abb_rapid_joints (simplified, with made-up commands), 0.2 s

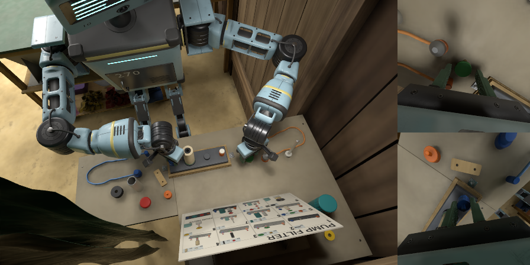R joints 108 4 -94 90 82 -86 128, 436 58 69, 0 -1 -100, -66 -75 0, 29. L joints 102 65 -93 106 -100 77 -117, 465 367 32, 1 1 -100, 36 -93 0, 56. Torso joints 420. Base. Camera 786 148 889, -48 4 -87, 18 98 -6
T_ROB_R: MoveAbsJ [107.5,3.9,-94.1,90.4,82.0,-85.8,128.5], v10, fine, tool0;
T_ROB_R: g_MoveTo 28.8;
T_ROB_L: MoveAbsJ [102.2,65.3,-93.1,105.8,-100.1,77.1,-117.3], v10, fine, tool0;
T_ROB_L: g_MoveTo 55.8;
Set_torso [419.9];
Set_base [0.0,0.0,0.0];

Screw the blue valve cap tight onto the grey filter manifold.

T_ROB_R: MoveAbsJ [106.7,4.1,-93.4,90.6,81.1,-86.2,150.7], v20, fine, tool0;
T_ROB_R: g_MoveTo 43.8;
T_ROB_L: MoveAbsJ [102.0,65.2,-93.2,105.7,-100.1,77.0,-117.4], v10, fine, tool0;
Set_base [-0.2,-0.1,0.0];
